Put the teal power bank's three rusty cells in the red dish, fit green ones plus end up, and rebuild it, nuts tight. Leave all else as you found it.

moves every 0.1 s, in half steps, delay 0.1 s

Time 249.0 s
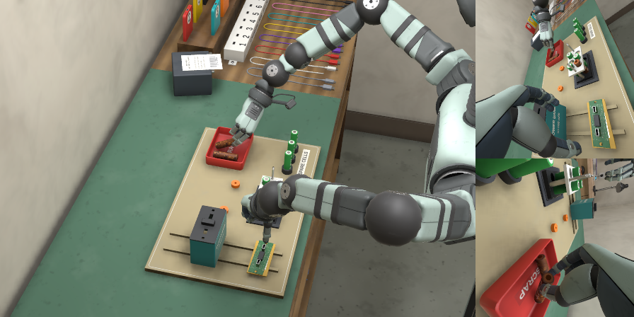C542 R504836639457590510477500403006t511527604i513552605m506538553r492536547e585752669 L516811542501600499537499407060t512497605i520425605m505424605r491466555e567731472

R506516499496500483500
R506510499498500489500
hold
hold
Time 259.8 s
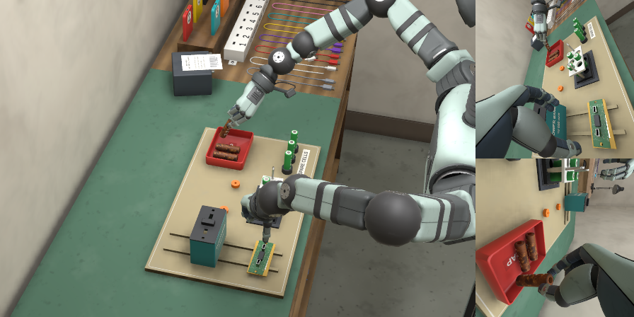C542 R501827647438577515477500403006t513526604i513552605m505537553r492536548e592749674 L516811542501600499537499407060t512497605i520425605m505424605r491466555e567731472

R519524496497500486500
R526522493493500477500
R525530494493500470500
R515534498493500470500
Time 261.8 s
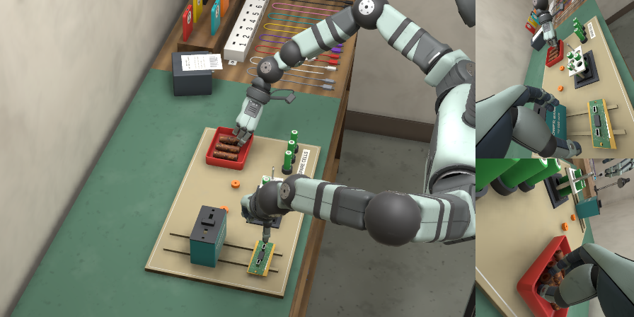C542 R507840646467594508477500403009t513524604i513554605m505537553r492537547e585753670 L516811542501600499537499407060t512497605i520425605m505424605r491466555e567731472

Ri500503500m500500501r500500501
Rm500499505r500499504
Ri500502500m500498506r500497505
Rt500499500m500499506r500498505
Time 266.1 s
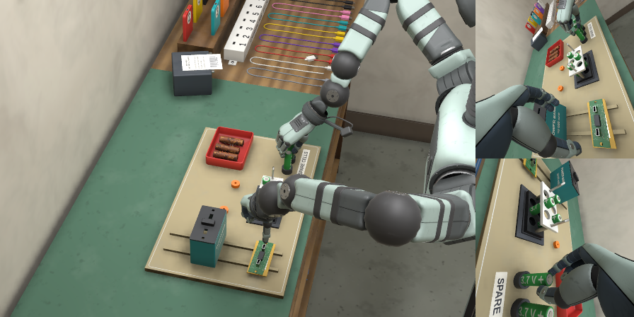C542 R537829623487597522415500448009t513524604i513554606m505537562r492534555e595733667 L516811542501600499537499407060t512497605i520425605m505424605r491466555e567731472

hold
Rt500502500i500496499
Rt501506498i501492497m500500499r500500499
Rt501510497i502488496m500500497r500500497
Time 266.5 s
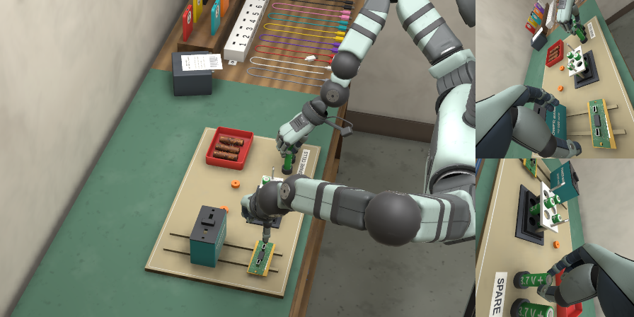C542 R537829623487597522415500448007t513524605i513552605m505537562r492534555e595733667 L516811542501600499537499407060t512497605i520425605m505424605r491466555e567731472

Rt501511496
R503492499t501512497i501489497m500500497
R503482499m500500497r500500498
R503462499t501511497r500500498
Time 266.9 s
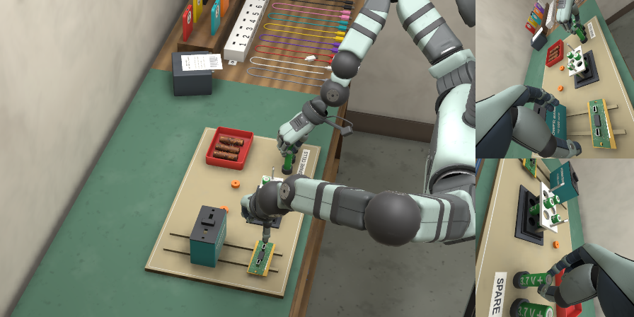C542 R537828623487597522415500448006t513525604i513551606m505537558r492534552e596731666 L516811542501600499537499407060t512497605i520425605m505424605r491466555e567731472

R503440499i502489496m500500497r500500498
R500422496
R499410490m500500498r500500498
R494412472m500500498e526458474
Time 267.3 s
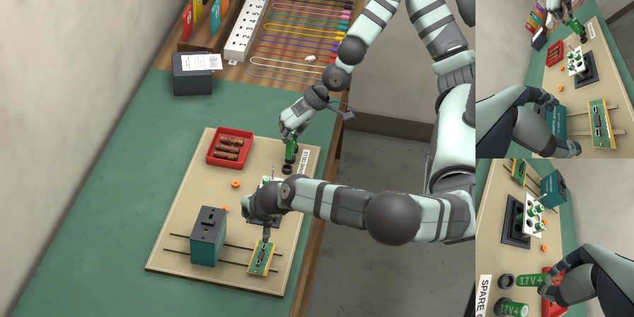C542 R537813622487597522415500448006t513525604i513551605m505537555r492534550e604723664 L516811542501600499537499407060t512497605i520425605m505424605r491466555e567731472

R485428445
R477454424m500501498r500501498
R473476412
R475494413
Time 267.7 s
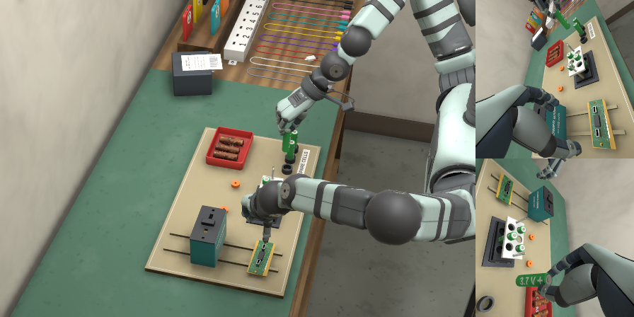C542 R532802607487597522415501448006t513525604i513551605m505538553r492535548e601715651 L516811542501600499537499407060t512497605i520425605m505424605r491466555e567731472

R479502425
R486514447499498502500r500501499
R494530472
R500538493
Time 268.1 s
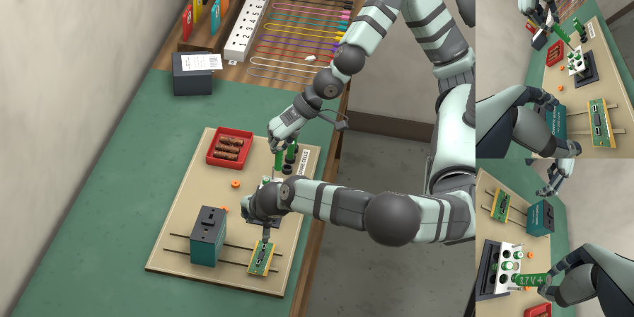C542 R528807595487597522415500447007t513525604i513551605m505538553r492536547e593715640 L516811541501600499537499407060t512497605i520425605m505424605r491466555e567731472

R502534501
R503522502
hold
hold
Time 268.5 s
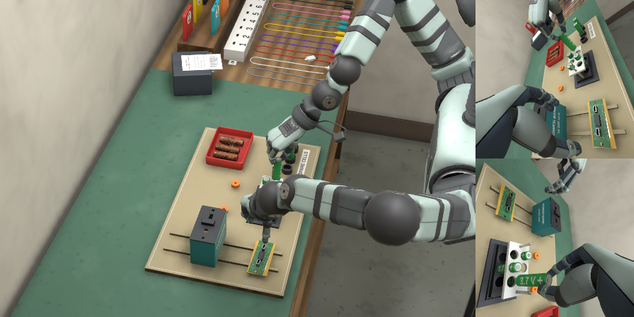C542 R528811595486597522415500447007t513525604i513551605m505538553r492536546e590718639 L516811541501600499537499407060t512497605i520425605m505424605r491466555e567731472

hold
hold
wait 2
R501500503
hold
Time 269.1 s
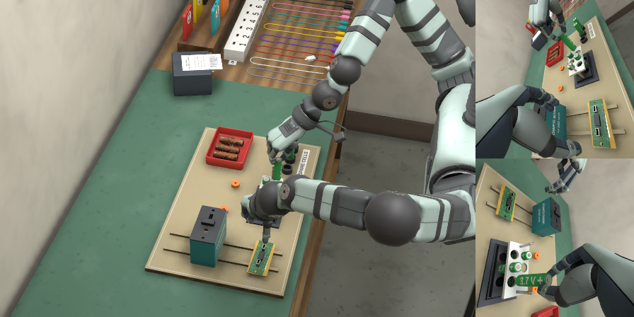C542 R528811595486597522415500447007t513525604i513551605m505538553r492536546e590718640 L516811541501600499537499407060t512497605i520425605m505424605r491466555e567731472

R502498504
hold
hold
R502500501
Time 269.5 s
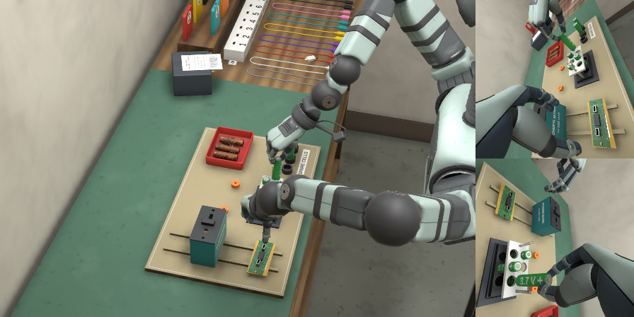C542 R528811595486597522415500447007t513525604i513551605m505538553r492536546e590718640 L516811541501600499537499407060t512497605i520425605m505424605r491466555e567731472

R502504501
R503508502498500499500
R503510502
R502510504
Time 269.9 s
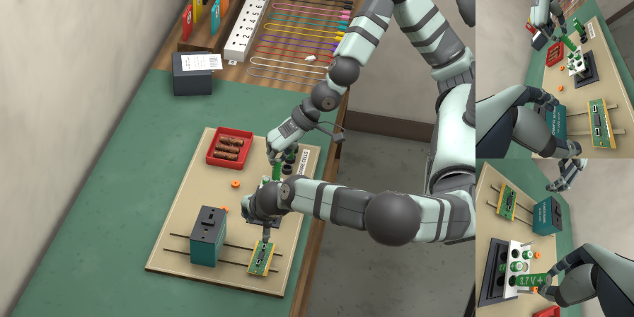C542 R528812595487597521415500447007t513525604i513551605m505538553r492536546e589719640 L516811541501600499537499407060t512497605i520425605m505424605r491466555e567731472

R502510501501500498500
R502510501
R502510501
R503510502
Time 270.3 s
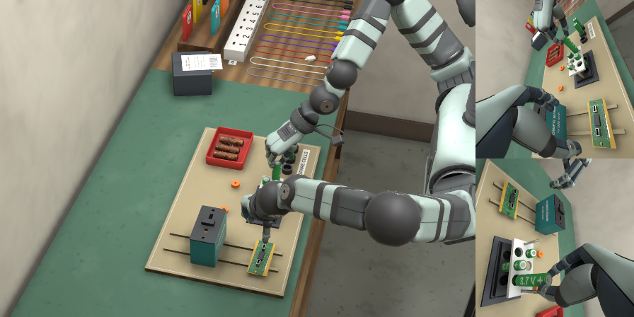C542 R528815595488597522415501447007t513525604i513551605m505538553r492536546e587720640 L516811541501600499537499407060t512497605i520425605m505424605r491466555e567731472

R503510502
R503512502
R502510501
R502510501
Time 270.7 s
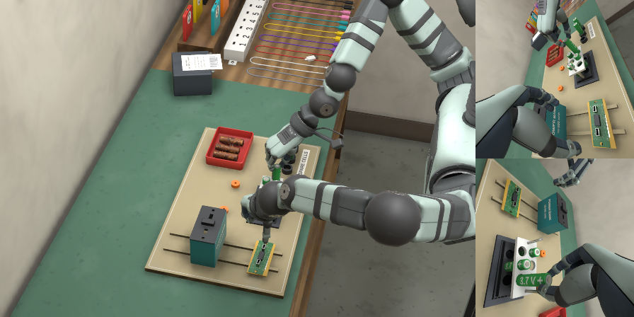C542 R528817596488597522415501447007t513525604i513551605m505538553r492536546e586721639 L516811541501600499537499407060t512497605i520425605m505424605r491466555e567731472

R503510502
R503510502
R503510502
R502510501
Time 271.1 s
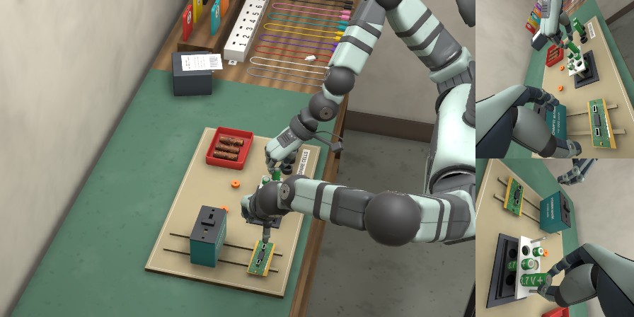C542 R528820596488597522415501447007t513525604i513551605m505538553r492536546e584722639 L516811541501600499537499407060t512497605i520425605m505424605r491466555e567731472

R502510501
R502510501
R502510501
R502510501
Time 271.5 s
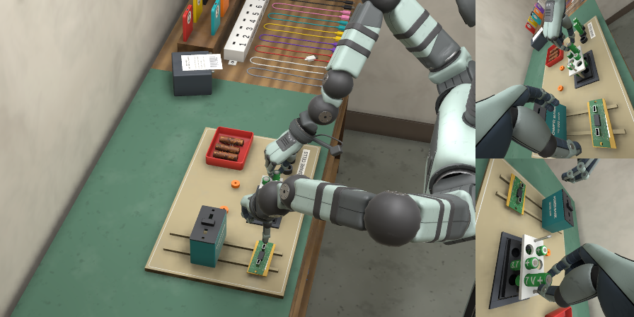C542 R528822596488597522415501447007t513525604i513551605m505538553r492536546e583724639 L516811541501600499537499407060t512497605i520425605m505424605r491466555e567731472

R503510502e491514506
R503510502
hold
hold
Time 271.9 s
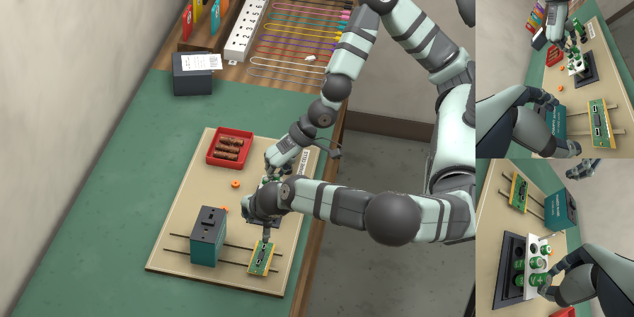C542 R528824596488597522415501447007t513525604i513551605m505538553r492536546e582726640 L516811541501600499537499407060t512497605i520425605m505424605r491466555e567731472

hold
hold
R503500499
R503502499
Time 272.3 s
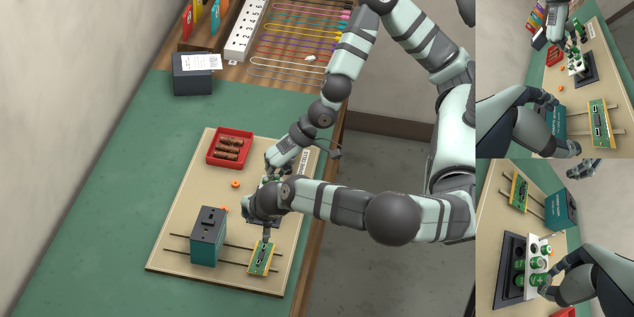C542 R528824596488597522415501447007t513525604i513551605m505538553r492536546e581726639 L516811541501600499537499407060t512497605i520425605m505424605r491466555e567731472

R503506499502500501500
R504508500
R504508500
R502510501
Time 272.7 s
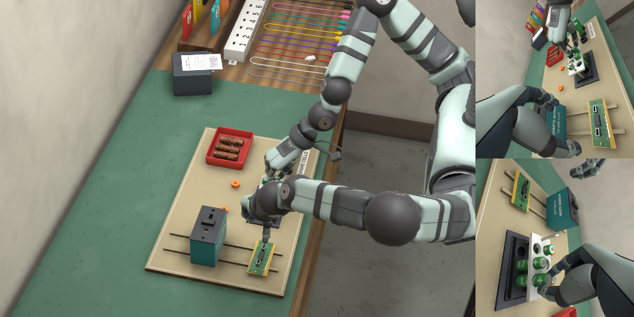C542 R528826595487597522415501447007t513525604i513551605m505538553r492536546e580727638 L516811541501600499537499407060t512497605i520425605m505424605r491466555e567731472

R502510501
R503510502
hold
hold
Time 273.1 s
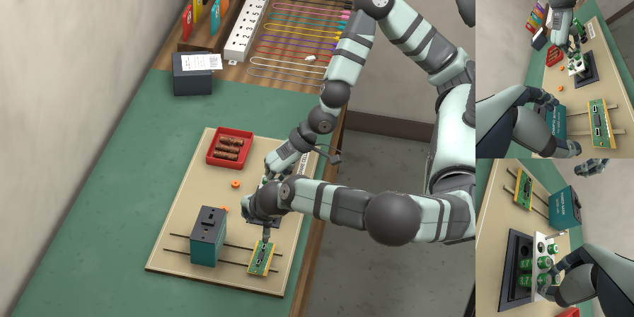C542 R528828595487597522415501447007t513525604i513551605m505538553r492536546e579728638 L516811541501600499537499407060t512497605i520425605m505424605r491466555e567731472

Rt502511497i501491497
Rt501505499i501495499
R502500501t500499500i501500500
Ri500501500
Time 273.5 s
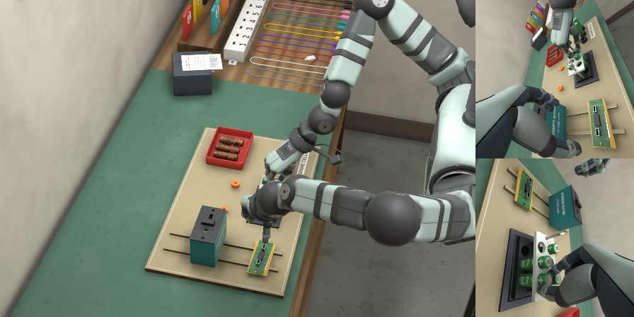C542 R528828595487597522415501447008t513524605i513551606m505538553r492536546e579728638 L516811541501600499537499407060t512497605i520425605m505424605r491466555e567731472

Rt500499500
Ri499501500
Rt500499500i500501500
Rt500496500i500503500
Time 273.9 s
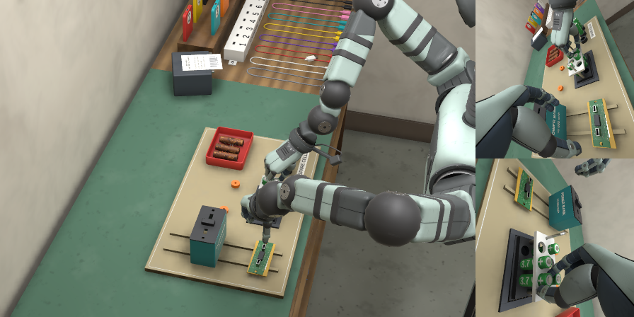C542 R528828595487597522415501447010t513523605i513553606m505538553r492536546e579728638 L516811541501600499537499407060t512497605i520425605m505424605r491466555e567731472

Rt500497500i500504500
hold
Rt500501500
Ri500501499
hold
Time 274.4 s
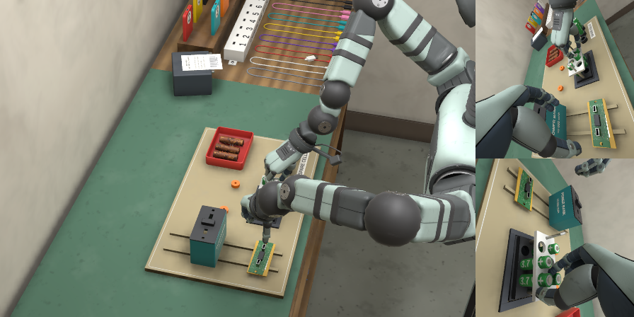C542 R528828595487597522415501447013t513521605i513556605m505538553r492536546e579728638 L516811541501600499537499407060t512497605i520425605m505424605r491466555e567731472

R502490501i500501500m500499502r500499502
R502476501m500499505r500498505
R503458502m500498506r500498507
R506438506m500499506
R511442524m500500502r500500504
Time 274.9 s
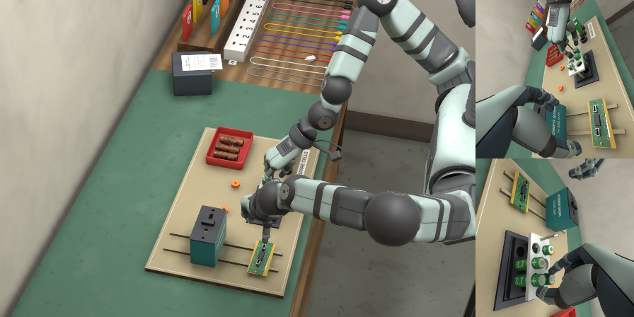C542 R528820596487597522415501447013t513521605i513558605m505536559r492534553e584723639 L516811541501600499537499407060t512497605i520425605m505424605r491466555e567731472

R518466549m500500502
R525488577m500500502
R530496599r500500501
R534498607e563520599
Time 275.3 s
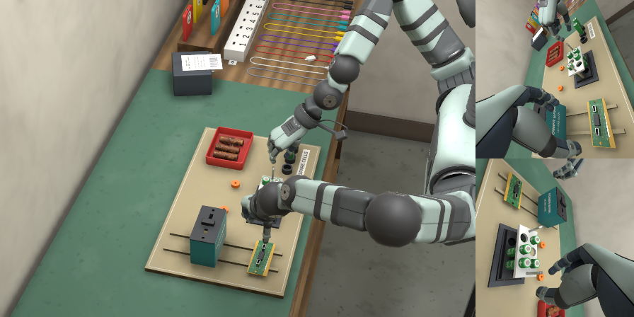C542 R532816607487597522415501447013t513521605i513558605m505536561r492534555e594721653 L516811541501600499537499407060t512497605i520425605m505424605r491466555e567731472

R534500607m500501501
R533512594
R527530574
R517538548500502500500
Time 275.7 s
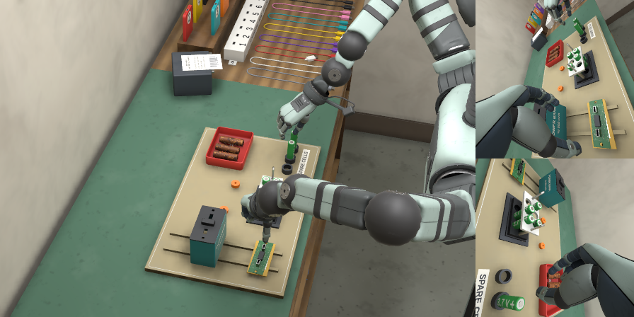C542 R539817629487597522415500447013t513521605i513558605m505536562r492534555e607728671 L517811542501600499537499407060t512497605i520425605m505424605r491466555e567731472

R508534521
R503522507
R503510499
hold
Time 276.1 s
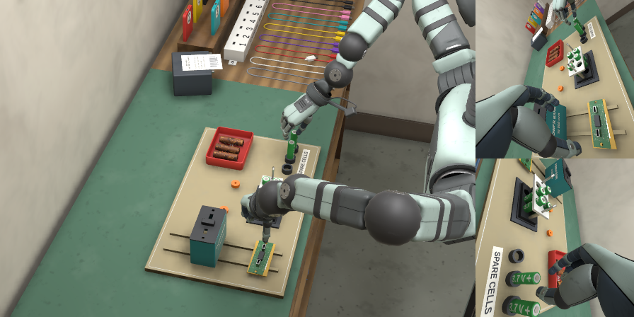C542 R540824634487597522415500448013t513521605i513558605m505537562r492534555e607731674 L516811542501600499537499407060t512497605i520425605m505424605r491466555e567731472

hold
hold
hold
hold
R501498498
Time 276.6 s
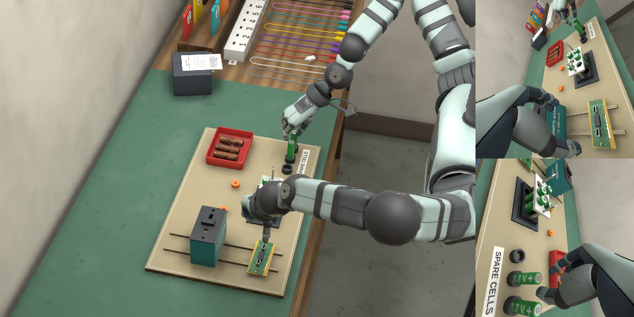C542 R540824633487597522415500448013t513521605i513558605m505537562r492534555e607731673 L516811542501600499537499407060t512497605i520425605m505424605r491466555e567731472

hold
hold
R501502498t500499500
R501510498t500498500i500502500
